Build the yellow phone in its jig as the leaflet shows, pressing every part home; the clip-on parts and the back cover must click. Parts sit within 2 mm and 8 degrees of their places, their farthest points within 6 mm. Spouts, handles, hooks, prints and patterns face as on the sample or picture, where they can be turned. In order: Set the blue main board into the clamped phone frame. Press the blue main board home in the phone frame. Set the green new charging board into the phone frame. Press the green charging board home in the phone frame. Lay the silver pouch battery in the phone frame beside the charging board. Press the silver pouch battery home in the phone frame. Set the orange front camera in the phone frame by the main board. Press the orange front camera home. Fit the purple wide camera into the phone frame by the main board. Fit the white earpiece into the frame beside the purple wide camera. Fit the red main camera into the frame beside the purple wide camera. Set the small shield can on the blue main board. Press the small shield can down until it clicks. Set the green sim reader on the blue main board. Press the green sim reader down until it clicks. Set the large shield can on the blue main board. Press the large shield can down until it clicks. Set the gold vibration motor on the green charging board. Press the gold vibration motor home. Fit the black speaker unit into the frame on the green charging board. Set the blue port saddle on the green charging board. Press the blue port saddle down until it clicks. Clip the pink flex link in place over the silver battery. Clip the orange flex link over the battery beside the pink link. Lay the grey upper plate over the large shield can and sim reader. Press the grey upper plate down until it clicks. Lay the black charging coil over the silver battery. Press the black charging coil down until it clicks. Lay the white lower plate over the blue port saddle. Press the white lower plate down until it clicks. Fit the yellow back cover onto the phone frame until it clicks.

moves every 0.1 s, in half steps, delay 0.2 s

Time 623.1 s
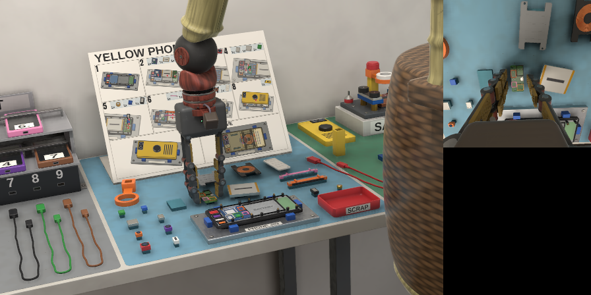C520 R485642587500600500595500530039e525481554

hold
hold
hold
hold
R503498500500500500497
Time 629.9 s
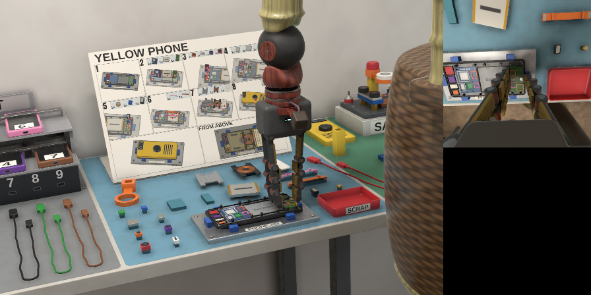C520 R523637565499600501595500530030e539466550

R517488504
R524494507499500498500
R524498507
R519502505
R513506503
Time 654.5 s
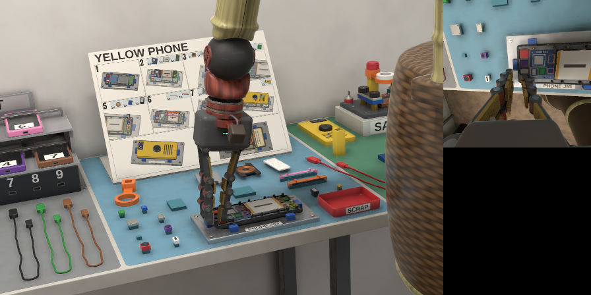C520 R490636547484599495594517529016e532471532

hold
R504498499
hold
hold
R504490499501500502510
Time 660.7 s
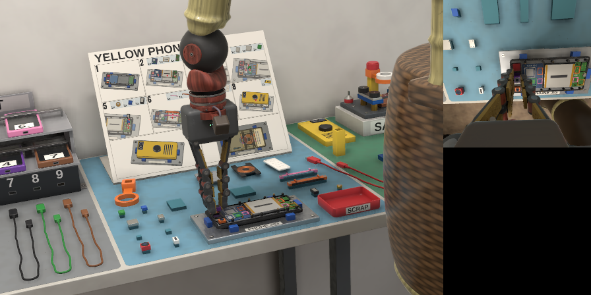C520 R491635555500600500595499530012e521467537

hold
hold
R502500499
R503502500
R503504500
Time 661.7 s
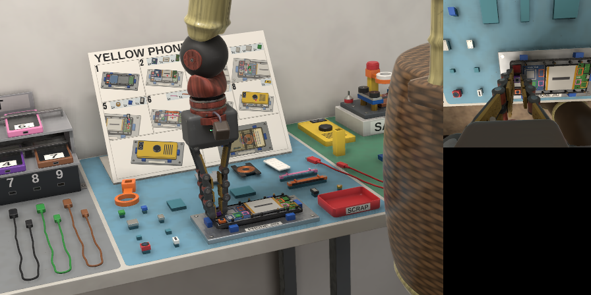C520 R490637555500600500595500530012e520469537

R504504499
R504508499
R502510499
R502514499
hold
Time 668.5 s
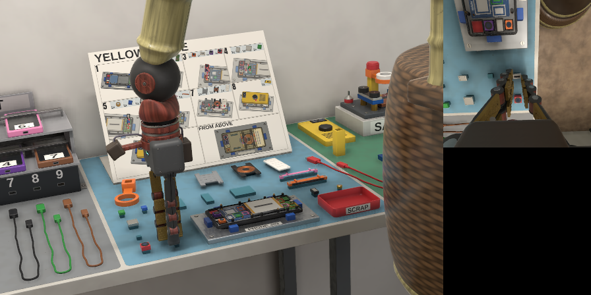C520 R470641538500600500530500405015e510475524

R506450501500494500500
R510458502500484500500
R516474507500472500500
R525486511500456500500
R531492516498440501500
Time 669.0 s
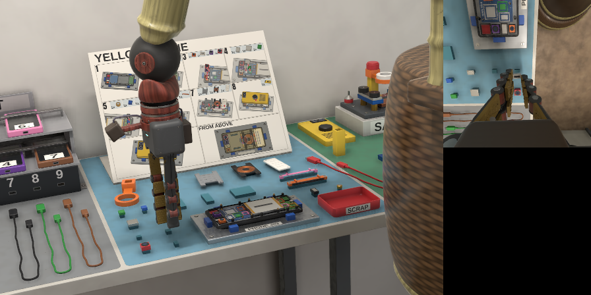C520 R471632538500600500534500406015e513468523

R538496518498426501500
R542498520500416500500
R546498522500412500500
R546496522500410500500
R545496523500412500500
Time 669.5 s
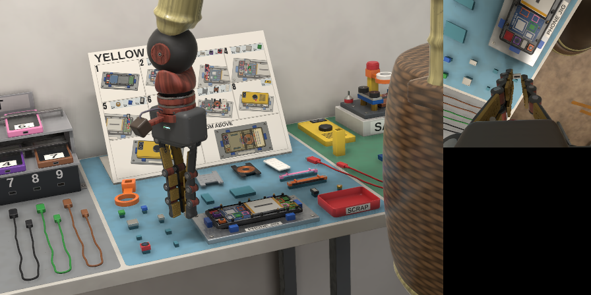C520 R480631543500600499582500443015e517465528

R542496520500414500500
R538498518499424498500
R531498513499436498500
R525502511500454500500
R518508506500468500500
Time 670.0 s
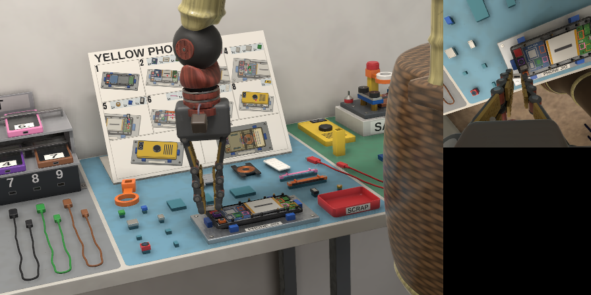C520 R489631548500600498599500510015e522464533

R510512502500484500500
R506514501500494500500
hold
hold
hold
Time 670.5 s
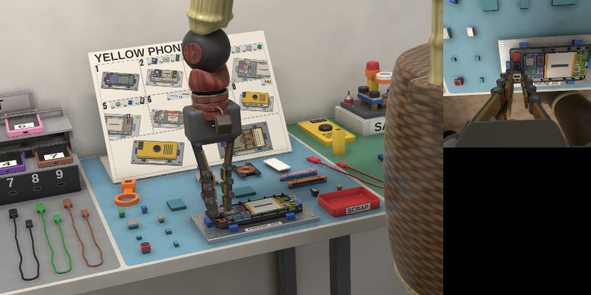C520 R492634549501600498596500530015e522466535

hold
hold
R502502499500498500500
R502506499
R503508500
R503506500
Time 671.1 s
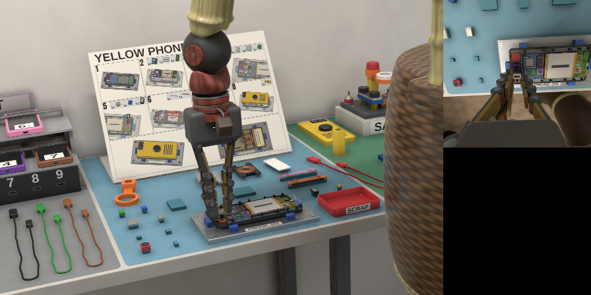C520 R492635549501600498595500530015e521467535

R503504500
hold
R502500499
R503500497
R503504497
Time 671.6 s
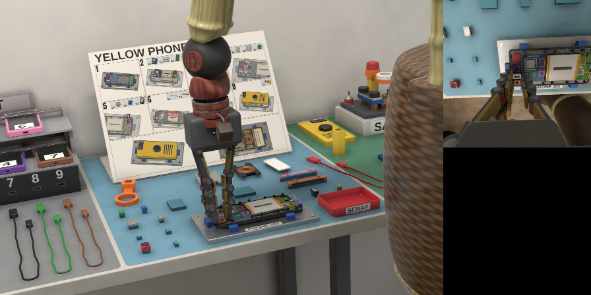C520 R492637550501600498595500530015e521468535

R504508499
R504512499
R504516499
R502512499
hold
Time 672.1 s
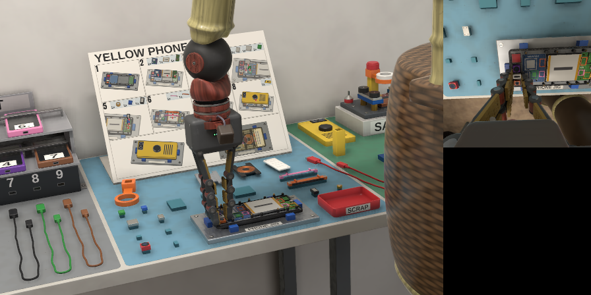C520 R492637550501600498595500530015e520469535

R502506499
R502500499498500501500
R502498499
hold
hold
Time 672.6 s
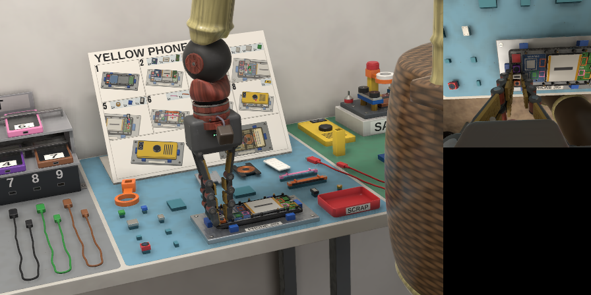C520 R492637550501600498595500530015e520469535

R502498499500500500510
R502498499500500500505
hold
hold
hold
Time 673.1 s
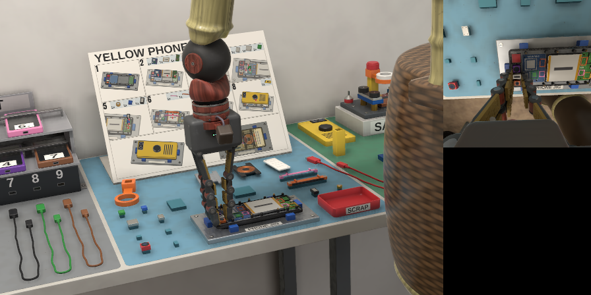C520 R492637550501600498595499530017e520469535

hold
R504498499
hold
hold
hold
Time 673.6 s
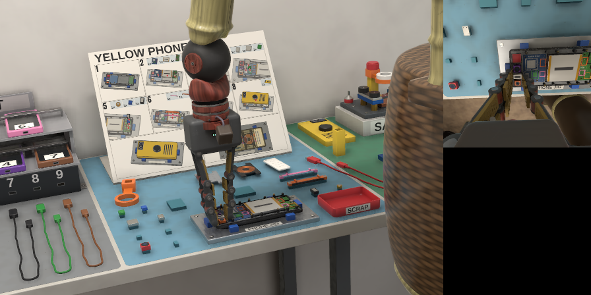C520 R492637550501600498595500530020e520469535

R504488499498500501509
R502476499
R497464497
R491462495
R477472488
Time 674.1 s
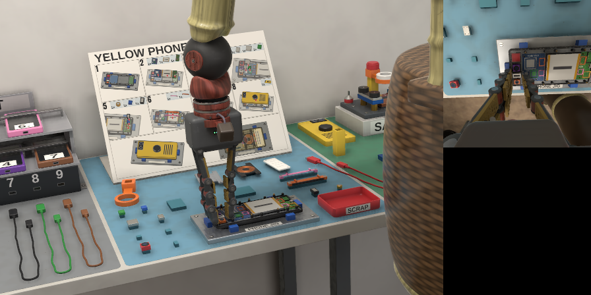C520 R492635549501600497595500530020e522466535

R461486481502500499500
R439494470503500500500
R423496463
R412496456
R411498454501500502500
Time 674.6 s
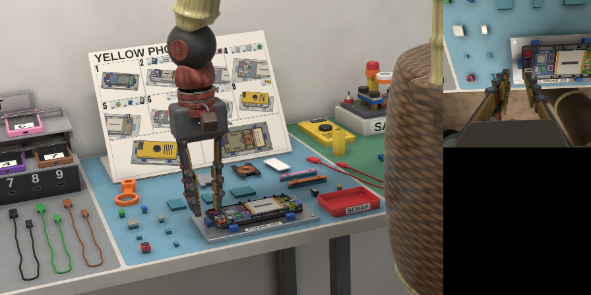C520 R482631545501600498595500530029e517465528

R420498460
R435498465501500502500
R453506477
R472518484501500502500
R489526493
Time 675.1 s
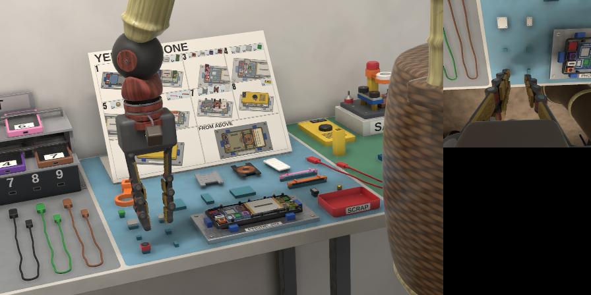C520 R462631535501600500595499530029e510471520

R497522497
R503512500
hold
hold
hold
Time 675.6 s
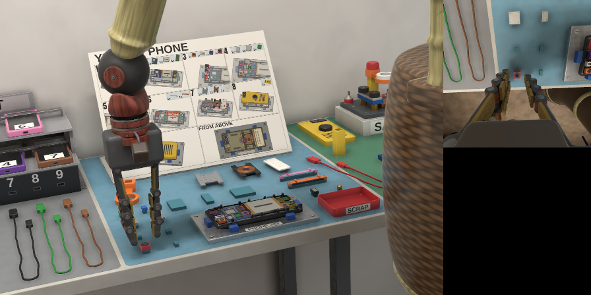C520 R459637534501600500595499530029e507475519

hold
R502502499
R502506499
R503512500
R503512500
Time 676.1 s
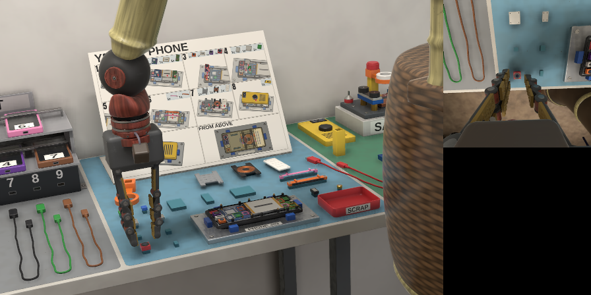C520 R459637534500600500595500530029e507475519

R504512499
R503508497
hold
R503498500
R503496500
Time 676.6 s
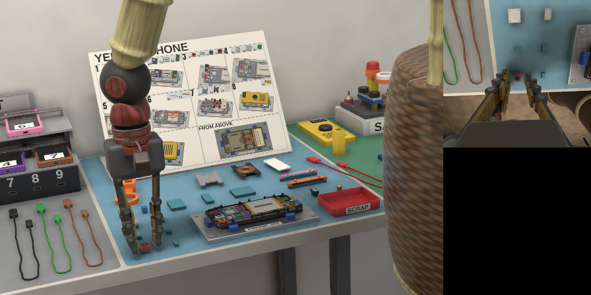C520 R459641534501600500595499530029e506479520

hold
hold
R502496499500500500481
hold
hold
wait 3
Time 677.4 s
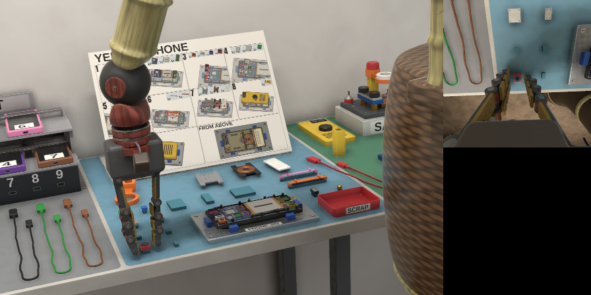C520 R459641534501600500595499530029e506479520

hold
hold
hold
R503498500500500503494
hold
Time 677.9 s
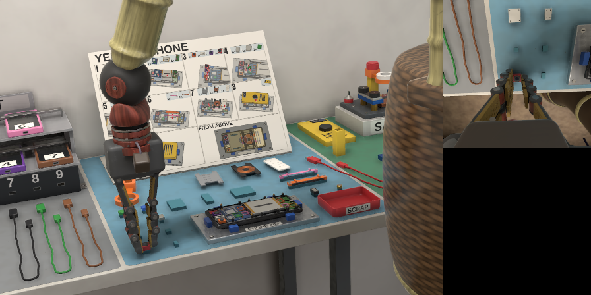C520 R459641534501600500595499530016e506479520

R504498499500500500500
hold
hold
hold
hold
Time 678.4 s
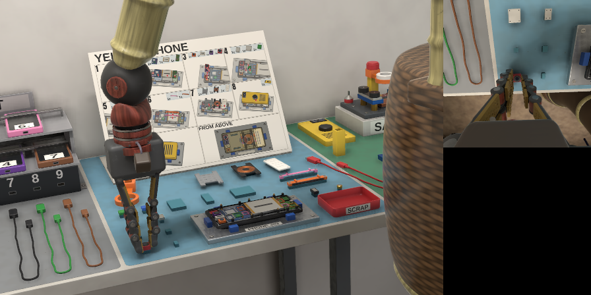C520 R459641534500600500595500530015e506479520

R503484500
R504472499
R503456500
R510452502
R515456511
R527472520
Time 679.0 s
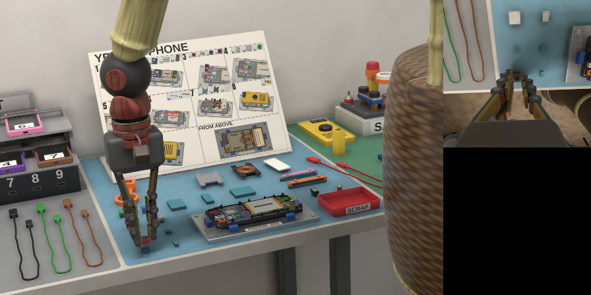C520 R459635534500600500595500530015e508473519

R538488531
R551494541
R565496550
R573496557503500500500
R574496558
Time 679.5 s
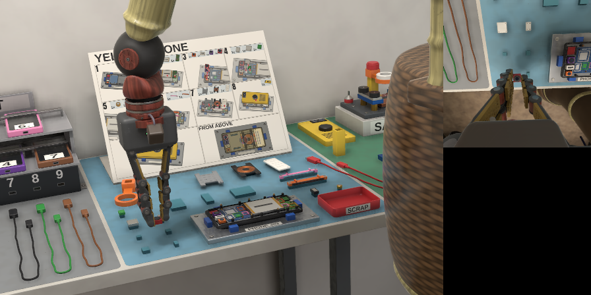C520 R468631541500600500595500530015e514468526

R574496555
R563496549
R554498541
R538502531
R528506521
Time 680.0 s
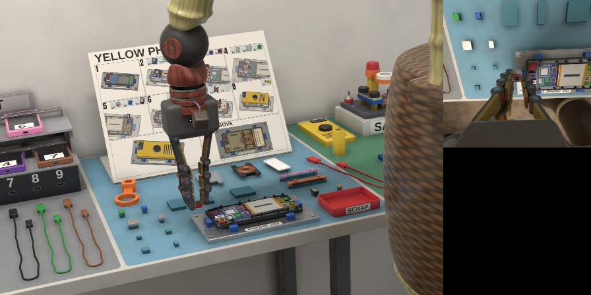C520 R485631555499600501595500530015e521465535

R515512509503500500500
R507512502
R503508500
R503500500
hold
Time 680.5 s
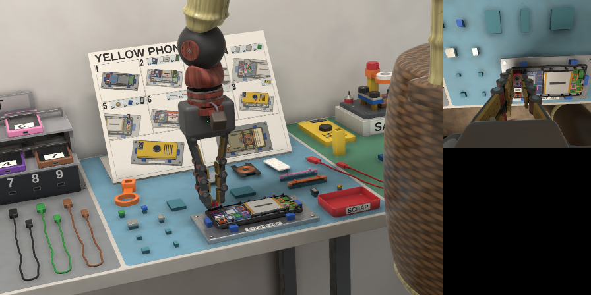C520 R489634559500600502595500530015e522467538

hold
R504500499498500501500
R504506499497500500500
R503508500
R502508499
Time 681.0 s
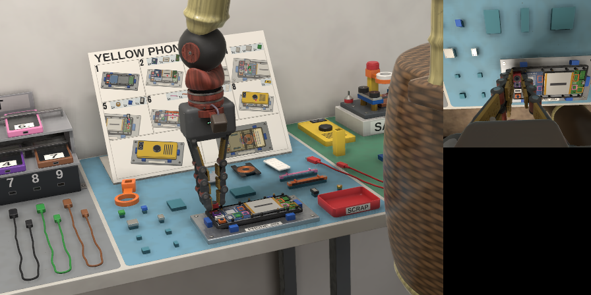C520 R489635559500600501595500530015e522468539

hold
R502500499
R503498500
R503502500
R502504499
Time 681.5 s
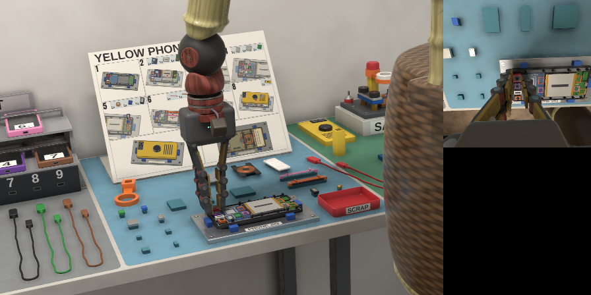C520 R489636559500600501595500530015e521469539

R502508499
R503510497
R503514497
hold
hold
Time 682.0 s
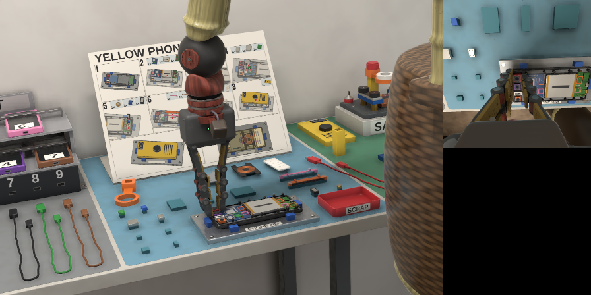C520 R489637559500600501595500530015e521470539

R503506497
R504500499
hold
hold
R503500497501500502510
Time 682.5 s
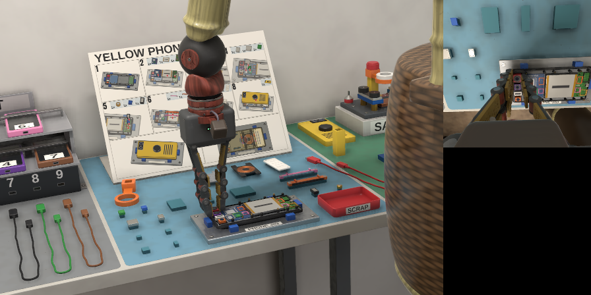C520 R489637559500600501595500530015e521470539

R503500497500500500505
R503500497500500500500
hold
hold
hold
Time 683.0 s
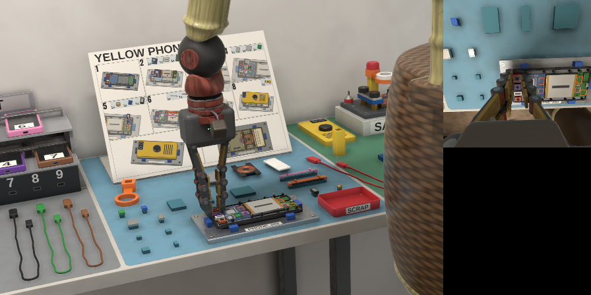C520 R489637559500600501595500530018e521470539

hold
hold
R504488499500500500504
R504478499
R498466501
R491464502
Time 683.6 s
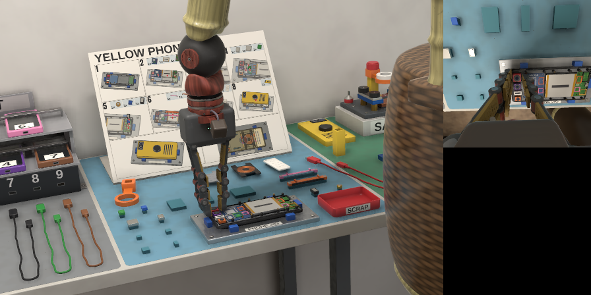C520 R489635559500600501595500531021e522469539

R474472506
R456486510
R433496516
R417498519498502501500
R416498520498502501500
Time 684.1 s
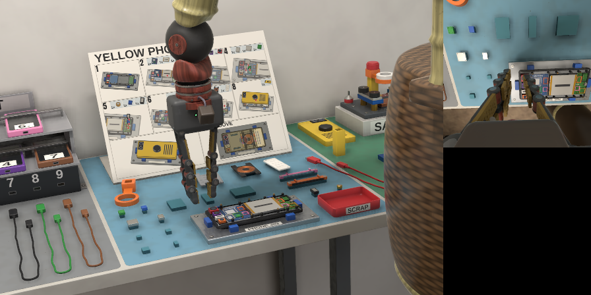C520 R481631561500600501595499530024e520468537

R430498516
R452510511
R468518508
R487526503
R496522501
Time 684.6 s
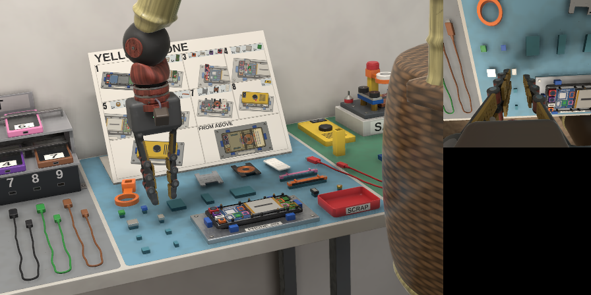C520 R465632565501600500596500530024e515474538

R502512499
hold
hold
hold
hold
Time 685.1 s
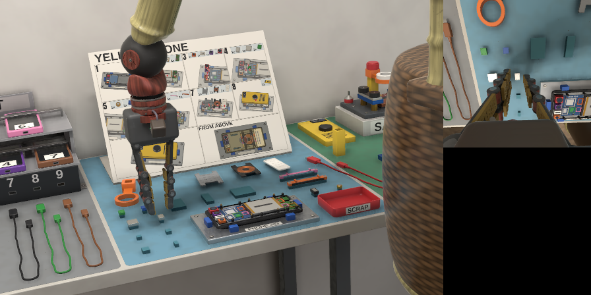C520 R463637565500600500596500530024e513479538

R504502499
R504508499
R503514497
R502516499
R502514499
R503510500
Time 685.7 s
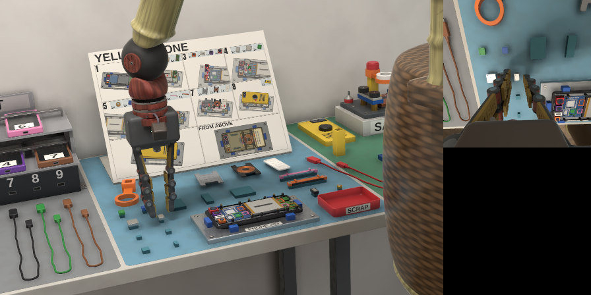C520 R463639565500600500596500530024e512481539

hold
hold
hold
R503496497500500500484
hold
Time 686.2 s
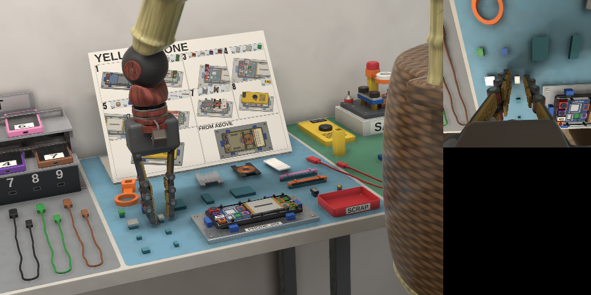C520 R463641565500600500596500530024e512483539

hold
hold
hold
hold
hold
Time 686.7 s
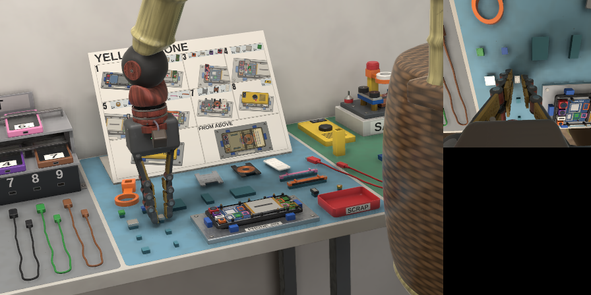C520 R463641565500600500596500530011e512483539

hold
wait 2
R503484500
R504470499
R504454499
R510450497
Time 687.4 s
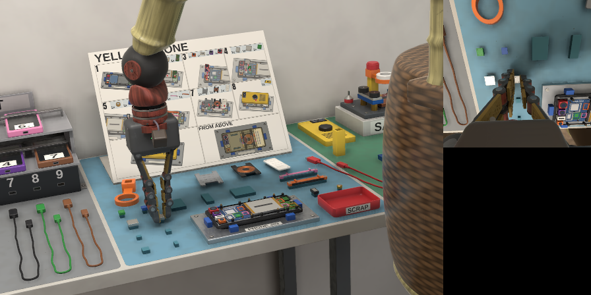C520 R463640565500600500596500530011e512480539

R521456493500500503500
R538470487498500504500
R559484477496500508500
R575492472496500511500
R596496465496500514500
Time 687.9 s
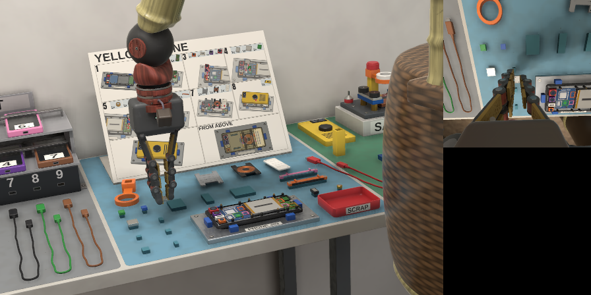C520 R468631563498600500595502530011e518470538

R603496462496500514500
R597496467497500513500
R580498471498498510500
R557506479499498508500
R540514483497500505500
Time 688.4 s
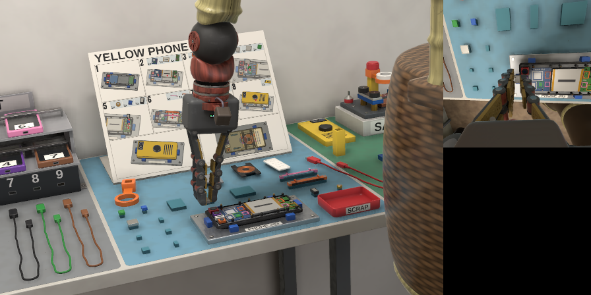C520 R490631555486599497595514529011e533465536

R524520491
R510518497
R504512499
hold
R503496497501500502500
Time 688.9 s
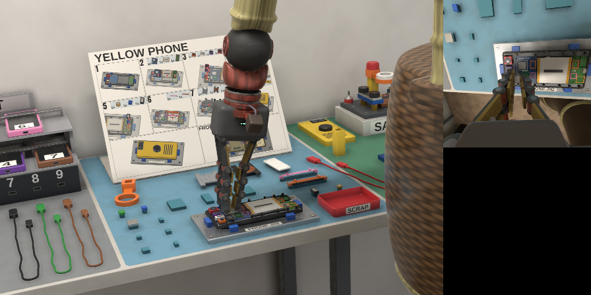C520 R497634552483598495594518529011e539469534

hold
hold
hold
R503500500499498498500
R503502500
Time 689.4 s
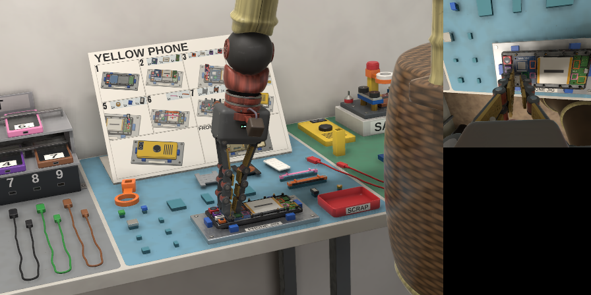C520 R497635552482598496594518529011e540469534

R503504500
R503504500498500501500
R504502499
R504502499
hold
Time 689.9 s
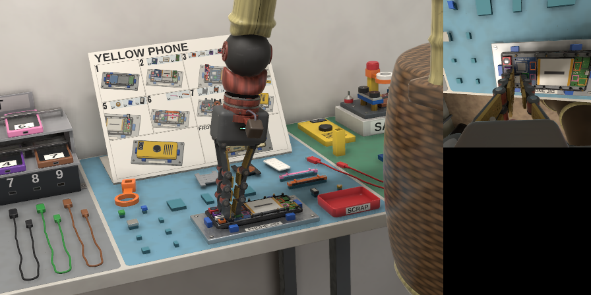C520 R497637552483598494594518530011e539471535

hold
hold
hold
hold
R503496500500500500505
hold
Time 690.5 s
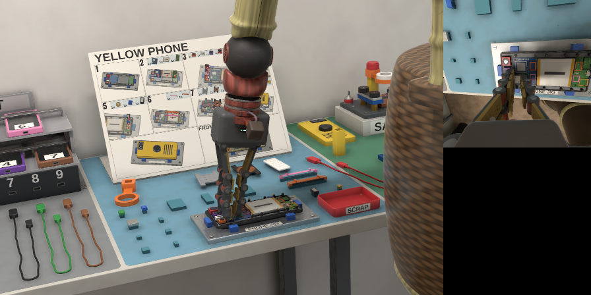C520 R497637552483598494594518530011e539471535

hold
hold
hold
hold
R503498497
hold
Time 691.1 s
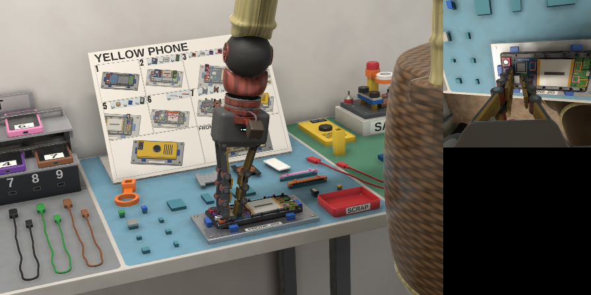C520 R497637553483598494594518530016e539471535

hold
R503492497
R502486499
R496482498
R491486495
R485492494
R485498494
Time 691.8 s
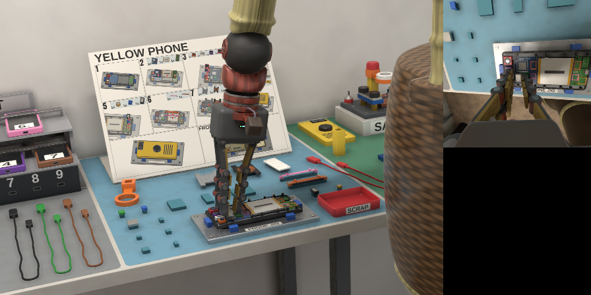C520 R496635552483598494594518530016e539470535

R489502496
R496504498
R500510497
R500514497
R500518497
